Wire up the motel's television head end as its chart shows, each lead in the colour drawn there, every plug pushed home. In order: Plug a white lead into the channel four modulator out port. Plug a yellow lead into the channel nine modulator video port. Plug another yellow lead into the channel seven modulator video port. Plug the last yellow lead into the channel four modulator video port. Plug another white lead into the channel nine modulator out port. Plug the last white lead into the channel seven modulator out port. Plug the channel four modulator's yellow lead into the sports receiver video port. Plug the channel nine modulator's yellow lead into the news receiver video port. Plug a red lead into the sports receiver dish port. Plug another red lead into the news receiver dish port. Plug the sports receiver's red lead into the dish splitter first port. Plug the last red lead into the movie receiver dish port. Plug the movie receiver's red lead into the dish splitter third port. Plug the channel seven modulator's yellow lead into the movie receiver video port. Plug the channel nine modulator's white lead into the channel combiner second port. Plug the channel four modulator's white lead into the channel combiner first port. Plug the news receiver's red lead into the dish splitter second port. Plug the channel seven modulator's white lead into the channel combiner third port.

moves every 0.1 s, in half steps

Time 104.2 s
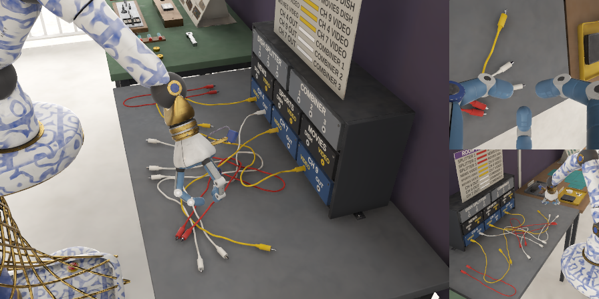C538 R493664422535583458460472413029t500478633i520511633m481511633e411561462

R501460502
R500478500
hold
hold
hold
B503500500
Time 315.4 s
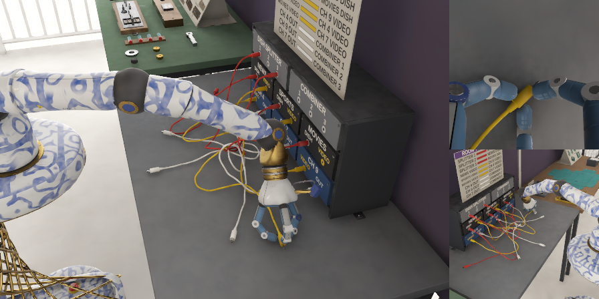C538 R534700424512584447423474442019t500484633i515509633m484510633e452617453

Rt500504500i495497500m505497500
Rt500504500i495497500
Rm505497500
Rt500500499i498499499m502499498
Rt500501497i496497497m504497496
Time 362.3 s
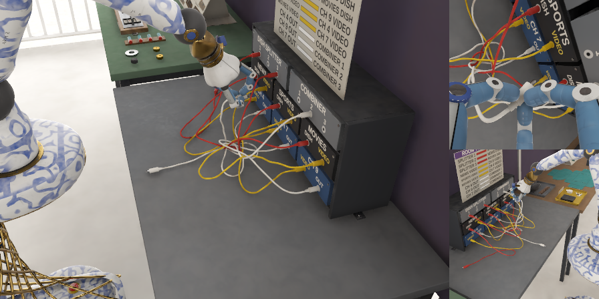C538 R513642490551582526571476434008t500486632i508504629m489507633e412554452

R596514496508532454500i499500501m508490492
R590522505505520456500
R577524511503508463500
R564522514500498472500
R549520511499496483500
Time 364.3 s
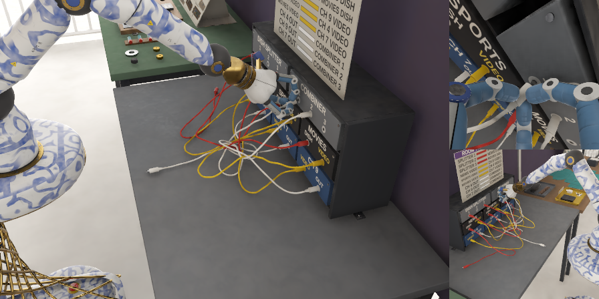C538 R543648495578559523553459426010t500485632i510505631m488507633e429567463

R506506498i498499499m508493493
R507506496t500507495i497498498
R507504496502502499500t500508495i496498498m509492492
R506502498504502492500
R503498500507500484500i496499500e502502499
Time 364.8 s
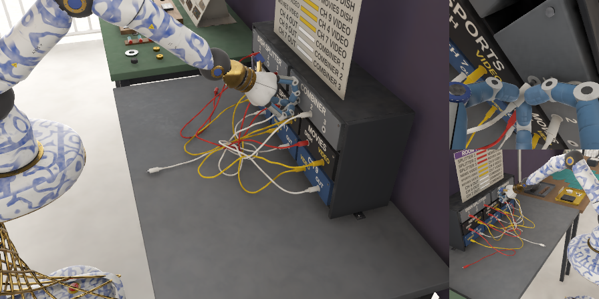C538 R543649494580555523551458424009t500485632i509504629m488506633e430568462

R501494502508500478500
R500492503506500476500
R501492504506500476500
R501492504506500476500
R501490504506500476500i499500500
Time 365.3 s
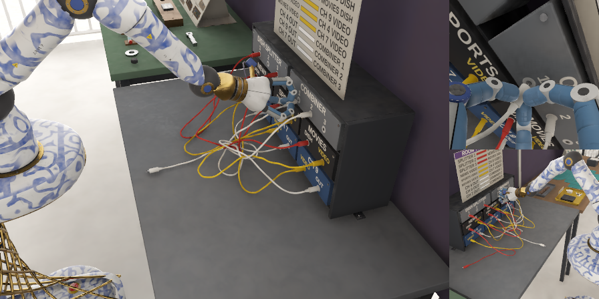C538 R543647495590536526541454422008t500485632i506503629m488506632e431569463

R501490504506500479500
R504492502504500486500i498499497m510493492
R507494502
R507494505
R508494506i500500499
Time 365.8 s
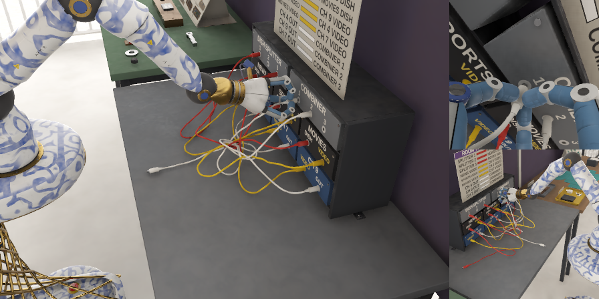C538 R543646495592528527538452421007t500485632i506503628m488507632e432570463

R508496504
R510500502
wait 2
Ri500499501
hold
Rt500506497m507494495
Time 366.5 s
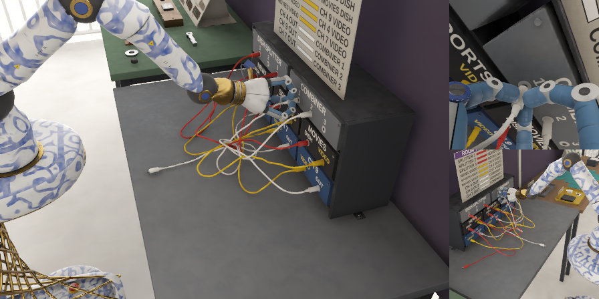C538 R544646495592528527538452421008t500486632i507503628m489507632e433571463

R504496502t500502499i499500499m503498498
R501498502t500499500i500501499m499500500
R494500499t500498500i501501499m499501500
R490504498t500498500i502502500m498501500
R486506496t500498500i503502500m498501500
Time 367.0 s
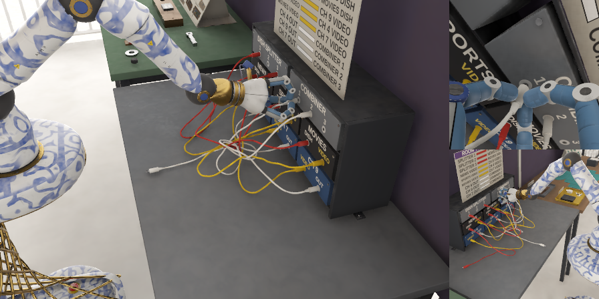C538 R543647495592528527538452421011t500484632i507504628m487508632e432570463

R486506496t500501500i501500500m500499500
R489504496t500501500i501500500m500499500
R493504498i503501503
Ri504502503
Rt500500501i504503504
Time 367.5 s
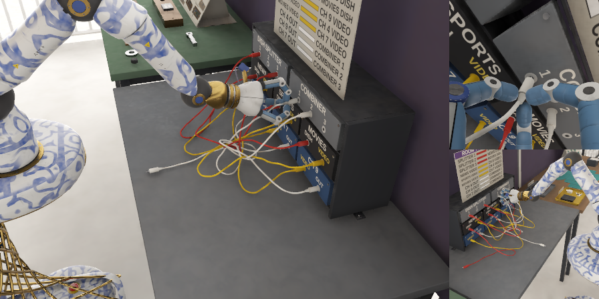C538 R540648494592528527538452421013t500484632i511506629m487508632e432570462

Rt500502501i501501503m502499500
Rt500505500i498499502m504498500
Rt500505500i497498501
Rt500505500i496498500m504498500
Rt500499500i496498500m504498500
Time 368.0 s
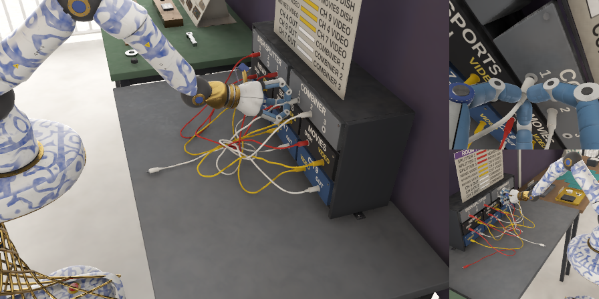C538 R540648494592528527538452421008t500488633i510506633m490506633e432570462

Rt500502498i497498498m502499498
Rt500506495i493496494m507496494
Rt500510494i488493490m512493490
hold
R503496500m510494492
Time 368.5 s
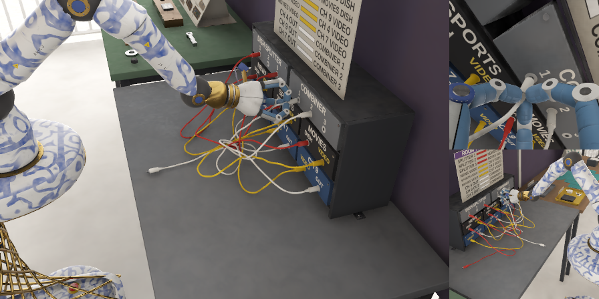C538 R540648494592528527538452421006t500489632i509505632m491505632e432570462

R506494501t500507496i491495493m509495494
R510494502t500505497i493496495m506496496
R514498504t500504498i495497497m505497497
R517500504i496498497m504498497
R519500505m504498498
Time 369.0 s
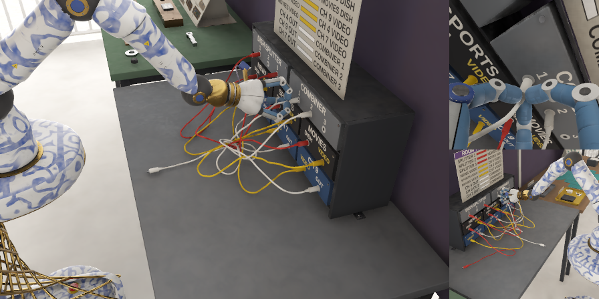C538 R541647494592528527538452421006t500489631i509505632m491505631e432570462

R522500505
R521500506
R517502504i495497497m506497497
R517506504
R514504504t500505498i494496496m507496496
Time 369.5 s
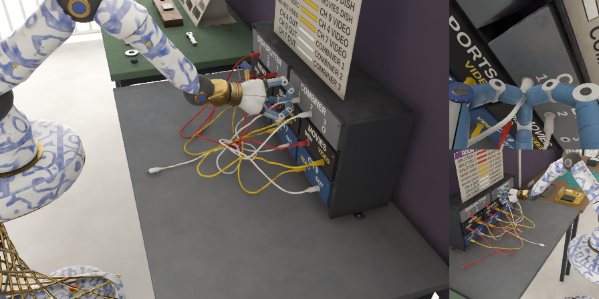C538 R542647495592528527538452421006t500489631i509506631m491506631e432570463

R510502502t500506498i493495496m508495496
hold
Rt500507497i491495494m509495495
Ri491494494m510494494
Rt500508496i490494493m510494493
hold
Rt500504497i494496495m507496495
Rt500498500i501500499m499500499
Rt500493501i507503501m494503501
Rt500493502i508504502m493504502
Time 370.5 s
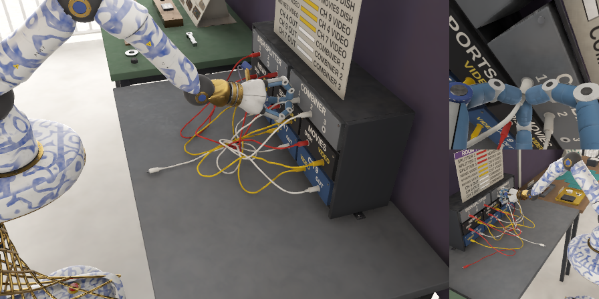C538 R542647495592528527538452421008t500487630i510506631m490506630e432570463

Rt500492503i507504502m493504503
Rt500497502i503502501m497502502
Rt500499501
R497500500t500498500i502501500m498501500
R486494496i503502500m497502500
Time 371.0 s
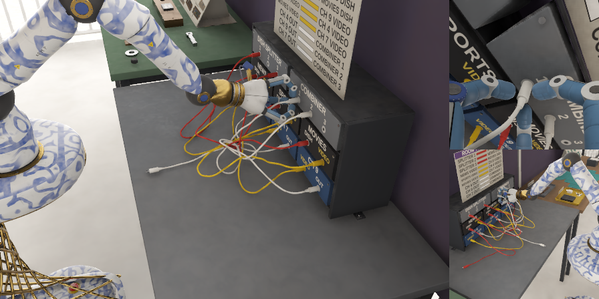C538 R543647495592528527538452421023t500480633i516509633m483510633e433571463

R475484492t500497500
R464472488
R458462491500498500500t500499500
R453454503494494502500
R450452524484488506500
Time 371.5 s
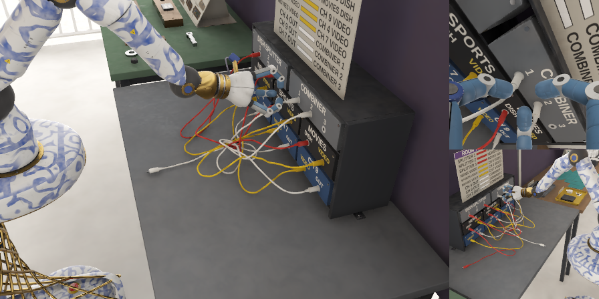C538 R533639493592529528539451422029t500478633i519511633m481511633e423561461

R450468562472480510500
R449486595465474514500
R453498612462474516500
R452500618461474519500
R454500619466478525500
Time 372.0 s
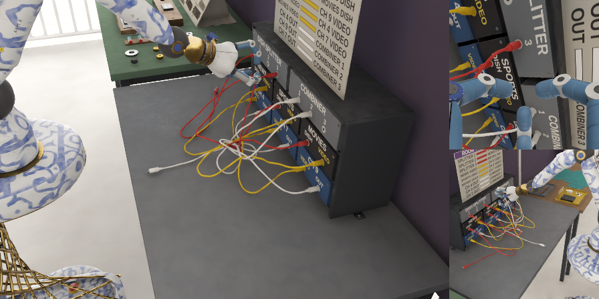C538 R519636518580550535560437451029t500478633i519511633m481511633e412554473

R457500620474482532500
R458498621484484540500
R460500617493486545500
R460502617498480548500
R460502617502472543500
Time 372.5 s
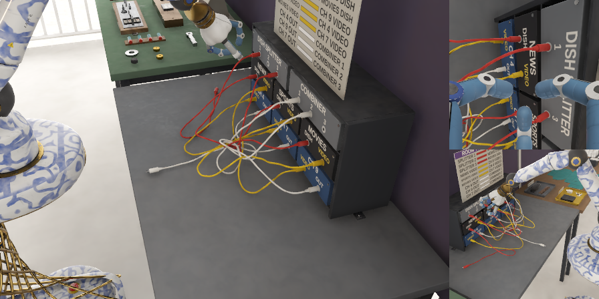C538 R506637551549578538587459472029t500478633i519511633m481511633e413558486

R461500616501460533500
R460504617502452522500
R464528603502452512500
R471558587503456503500
R479590562503468500500
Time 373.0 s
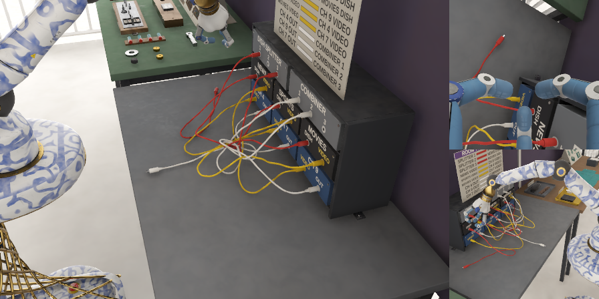C538 R495643580517585550596475510029t500478633i519511633m481511633e426574495

R487614537504480499500
R492624525503486497500
R494620521503490497500
R493610519502492499500
R494596518502492499500
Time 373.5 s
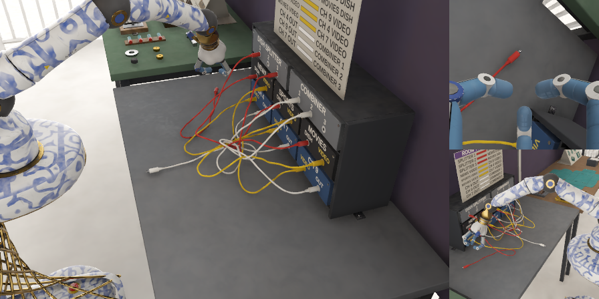C538 R492673589510584553594474523029t500478633i519511633m481511633e435590500

R494580518500492497500
R494566518500492497500
R493550519
R494536518
R498518510502500499500
